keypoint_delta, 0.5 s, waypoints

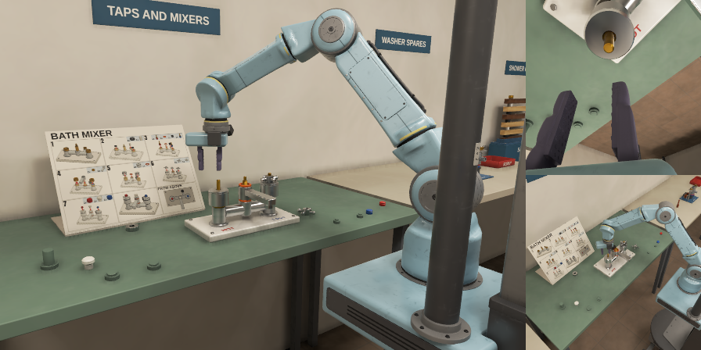R -120 207 1069, 0 100 0, 100 0 -4, 35. Base. Camera 397, 0 21 98, 100 -1 0

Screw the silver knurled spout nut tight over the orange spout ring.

R501499500 B501598501
